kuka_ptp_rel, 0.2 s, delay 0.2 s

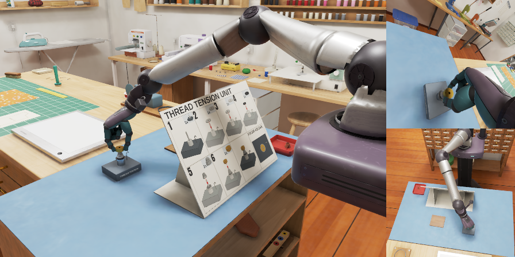R joints 20 80 49 60 -34 29 -36, 724 121 93, -1 -1 -100, 68 73 -1, 12, tips 15 26 124, 16 63 125, 6 43 69, -10 40 61, -21 40 55. Torso joints 854. Base. Camera -51 661 546, 60 -70 -39, -76 -65 -1

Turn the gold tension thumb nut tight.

PTP_REL {A1 -14.41, A2 -3.00, A3 -20.12, A4 1.84, A5 6.09, A6 -2.64, A7 22.78}
GRIP(0.0)
SET_middle({middle_x 0.1, middle_y 0.1, middle_z -1.7})
SET_ring({ring_x 0.1, ring_y 0.9, ring_z -1.6})
SET_little({little_x -0.3, little_y 0.8, little_z -1.2})
